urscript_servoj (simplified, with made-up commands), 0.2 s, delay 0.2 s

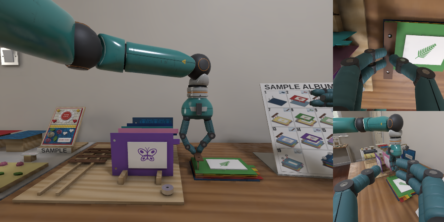R joints 87 23 -2 35 111 -97 7, 631 -16 213, -21 98 0, 98 21 0, 26, tips 0 -22 146, 12 21 146, -12 21 147. L joints 101 60 -73 75 -88 86 -20, 608 255 67, -1 0 -100, 54 -84 0, 3, tips 0 10 144, 12 -11 146, -12 -11 146. Torso joints 400. Base. Head 36 4. Camera 173 53 213, 81 58 -8, 58 -81 0
right: servoj([1.5237, 0.4019, -0.0393, 0.6026, 1.9458, -1.6845, 0.1256])
right: rq_move(203)
right: set_thumb([0.000, -0.022, 0.146])
right: set_index([0.012, 0.021, 0.146])
right: set_middle([-0.012, 0.021, 0.147])
left: servoj([1.7599, 1.0553, -1.2692, 1.3081, -1.5425, 1.5095, -0.3520])
left: rq_move(248)
left: set_thumb([0.000, 0.010, 0.144])
left: set_index([0.012, -0.011, 0.146])
left: set_middle([-0.012, -0.011, 0.146])
set_torso([0.400])
set_base([0.000, 0.000, 0.0000])
set_head([0.6198, 0.0770])

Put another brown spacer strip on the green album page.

right: rq_move(202)
left: servoj([1.7423, 1.0516, -1.2727, 1.3101, -1.5519, 1.4895, -0.3501])
left: rq_move(255)
left: set_thumb([0.000, -0.008, 0.134])
left: set_index([0.012, 0.002, 0.139])
left: set_middle([-0.012, 0.004, 0.139])
set_base([0.000, 0.000, 0.0001])
